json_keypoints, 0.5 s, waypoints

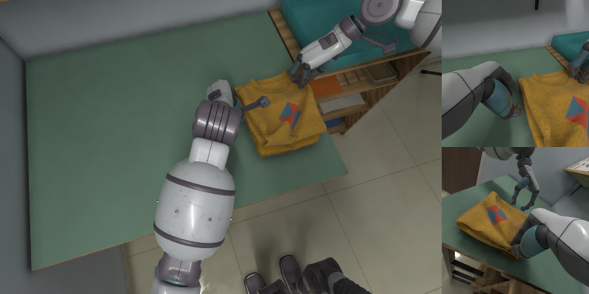R 618 -169 77, -1 9 -100, 7 99 9, 0, tips 15 48 154, 27 63 155, 6 66 156. L 598 57 75, 1 -43 -90, -100 -9 3, 38, tips 22 -29 153, 30 -87 155, 6 -87 155. Base. Camera 259 241 721, 35 -15 -93, -34 -94 2
{"right": {"points": [618.6, -179.5, 196.8, 617.4, -178.9, 76.4, 618.7, -159.0, 78.1], "thumb": [15.2, 47.7, 153.6], "index": [27.3, 62.8, 154.7], "middle": [6.2, 66.4, 156.0]}, "left": {"points": [596.5, 108.0, 183.7, 569.4, 54.0, 76.1, 627.1, 59.3, 74.5], "thumb": [21.6, -28.6, 153.5], "index": [30.0, -87.1, 154.6], "middle": [5.8, -87.0, 154.8]}, "base": [0.0, 0.0, 0.000]}

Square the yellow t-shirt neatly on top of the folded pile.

{"right": {"points": [615.6, -174.7, 191.8, 614.4, -174.2, 71.4, 615.7, -154.0, 73.2], "thumb": [24.3, 77.5, 142.0], "index": [28.4, 44.3, 147.0], "middle": [6.9, 53.6, 149.9]}, "left": {"points": [596.5, 108.0, 183.7, 569.3, 54.0, 76.1, 627.2, 59.3, 74.5], "thumb": [21.6, -28.2, 153.7], "index": [30.0, -87.0, 154.6], "middle": [5.8, -86.9, 154.8]}, "base": [0.1, -0.1, 0.000]}
